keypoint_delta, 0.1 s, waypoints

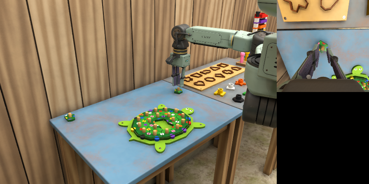R 187 444 1081, 0 100 0, 62 0 -79, 23. Base. Camera 497, -1 41 91, 100 3 0

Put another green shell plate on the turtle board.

R500514500501501500501501500 B499500500
